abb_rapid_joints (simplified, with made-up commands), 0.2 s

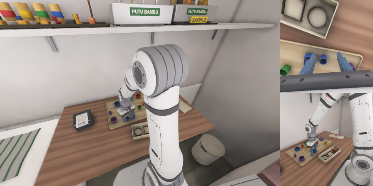R joints -9 11 129 0 40 -9, 434 61 73, 0 0 -100, -32 95 0, 55. Torso joints 481. Base. Camera 4 121 645, 74 -27 -62, -34 -94 0
MoveAbsJ [-9.4,11.0,129.3,-0.4,39.7,-8.9], v10, fine, tool0;
g_MoveTo 54.9;
Set_torso [481.1];
Set_base [0.0,0.0,0.0];

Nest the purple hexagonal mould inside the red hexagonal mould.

MoveAbsJ [-15.5,15.8,123.1,-0.5,41.1,-9.8], v300, fine, tool0;
